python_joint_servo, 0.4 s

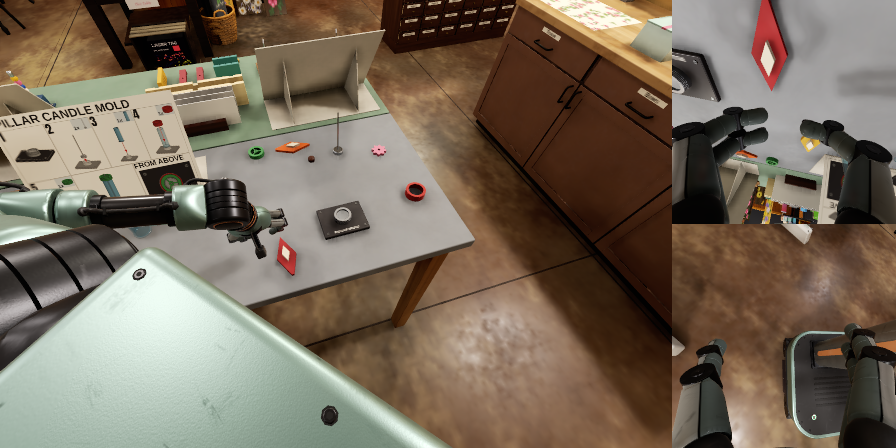R joints -41 15 72 25 -70 -107, -109 -314 630, -60 16 -78, -2 98 22, 126, tips 0 -75 146, 12 74 147, -12 74 147. L joints -34 71 133 31 -71 12, 361 400 947, 34 20 -92, -78 60 -16, 31, tips 0 25 129, 12 -24 131, -12 -24 131. Torso joints 802. Base. Head 32 55. Camera 114 35 1553, 49 31 -82, 53 -85 0
right.servo_j([-0.708, 0.253, 1.249, 0.442, -1.225, -1.865])
right.gripper.move(0.126)
right.move_thumb(0.000, -0.075, 0.146)
right.move_index(0.012, 0.074, 0.147)
right.move_middle(-0.012, 0.074, 0.147)
left.servo_j([-0.591, 1.246, 2.328, 0.539, -1.241, 0.216])
left.gripper.move(0.031)
left.move_thumb(0.000, 0.025, 0.129)
left.move_index(0.012, -0.024, 0.131)
left.move_middle(-0.012, -0.024, 0.131)
torso.move(0.802)
base.move(0.000, 0.000, 0.000)
head.move(0.557, 0.960)

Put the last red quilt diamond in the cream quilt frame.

right.servo_j([-0.709, 0.253, 1.250, 0.440, -1.225, -1.864])
left.servo_j([-0.596, 1.252, 2.327, 0.538, -1.234, 0.221])
left.move_middle(-0.012, -0.023, 0.131)
base.move(0.008, -0.011, -0.011)
